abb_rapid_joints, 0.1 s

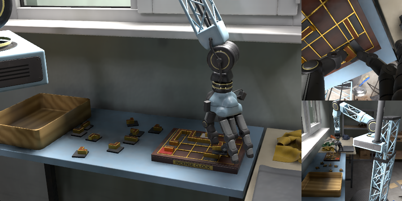R joints -9 62 -24 102 55 29 34, 693 -102 77, 1 3 -100, 4 -100 -3, 20, tips 0 -22 175, 30 98 175, 0 21 177, -30 98 175. Torso joints 692. Camera -61 -992 624, 47 82 -33, 86 -51 -3
MoveAbsJ [-9.0,62.2,-24.3,102.3,54.7,28.7,33.7], vmax, fine, tool0;
g_MoveTo 19.5;
Set_thumb [0.0,-22.3,175.4];
Set_index [30.3,98.3,175.3];
Set_middle [0.0,20.6,177.3];
Set_ring [-30.3,98.2,175.4];
Set_torso [692.1];

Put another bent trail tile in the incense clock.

MoveAbsJ [-9.0,63.5,-26.5,100.5,56.5,30.8,39.4], vmax, fine, tool0;
g_MoveTo 4.7;
Set_thumb [0.0,-14.1,172.4];
Set_index [30.3,98.2,175.4];
Set_middle [0.0,8.2,172.9];
Set_ring [-30.3,99.0,175.0];
Set_torso [693.4];
